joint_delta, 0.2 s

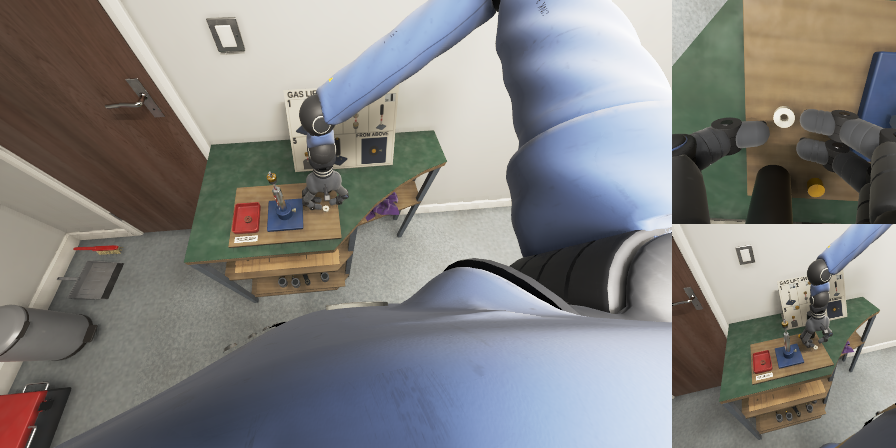R joints 100 28 -126 121 -58 -8 98, 587 -110 47, 0 0 -100, 17 99 0, 26, tips 0 -25 158, 15 24 160, -15 23 160. Torso joints 746. Base. Camera 120 -22 763, 46 -12 -88, -26 -96 0

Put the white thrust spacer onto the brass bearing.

R494499499496502496497501t500500500i500500500m500500500 B500500500
